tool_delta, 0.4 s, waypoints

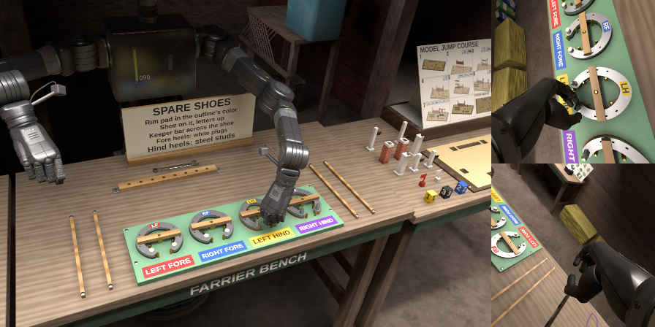R -400 619 744, 1 100 0, 70 0 -72, 10, tips 17 29 106, 17 65 108, 7 43 74, -10 40 66, -22 39 59. L 156 861 925, 26 92 28, 63 -38 68, 18, tips 15 -30 125, 24 -64 125, 6 -64 125, -10 -40 65, -22 -40 59. Base. Camera 920, 4 59 81, 100 -7 0

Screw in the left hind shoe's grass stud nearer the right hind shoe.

R500500500t500500500i500500500m500500500r500500500l500500500 L499502500500542397501t500501500i500500500m500500500r500500501l501501501 B500500500
